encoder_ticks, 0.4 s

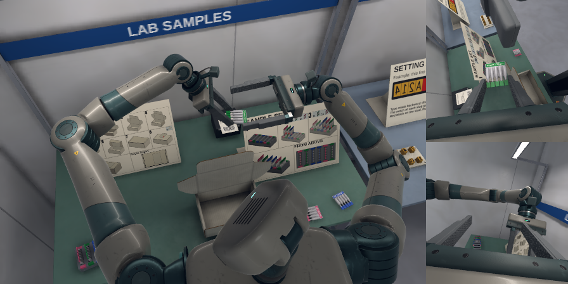R joints 53 39 -30 115 -58 57 -38, 525 -41 563, -7 100 -7, 100 7 5, 128. L joints 92 28 -81 94 111 -69 -32, 617 -25 424, -6 -57 -82, -99 11 0, 56. Torso joints 904. Base. Camera -106 115 1292, 58 -7 -81, -14 -99 -2
2649,2490,1701,3358,1388,2697,1618,128,3100,2367,1121,3112,3309,1263,1682,56,904,0,0,2048

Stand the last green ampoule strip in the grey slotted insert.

2648,2489,1701,3352,1390,2699,1614,128,3099,2363,1120,3105,3310,1261,1678,50,904,-79,57,2095
